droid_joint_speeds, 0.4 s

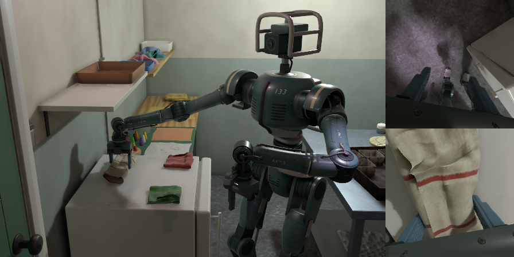R joints 51 47 -34 40 -125 85 -65, 510 -556 22, 0 0 -100, -73 68 0, 74. L joints 65 42 -66 96 72 -98 50, 483 215 123, 0 0 -100, 3 -100 0, 67. Torso joints 469. Base. Camera 1286 964 773, -59 -74 -32, -78 63 0

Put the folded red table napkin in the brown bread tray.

[0.00, 0.01, 0.00, 0.03, 0.01, 0.02, 0.01, 0.34, 0.00, 0.00, 0.00, 0.00, 0.00, 0.00, 0.00, 0.39, 0.000, 0.000, 0.000, 0.000]
